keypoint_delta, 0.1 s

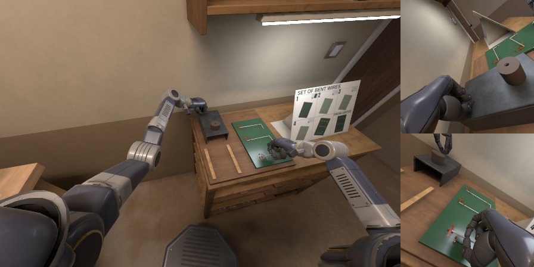R 347 560 353, -17 99 1, -22 -5 97, 0, tips 18 38 106, 20 51 108, 6 45 63, -10 42 56, -22 42 51. L 17 524 611, 25 95 15, -84 30 -46, 0, tips 15 -49 121, 22 -54 127, 4 -49 124, -12 -51 122, -27 -53 109. Base. Camera 623, 0 75 66, 100 0 0

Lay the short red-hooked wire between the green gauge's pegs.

R501501502500500495498499504t500505497i500495497m500500500r500500500l501499501 L502521500496501495496502495t501499499i498510497m500502500r500499500l500500500 B500500500
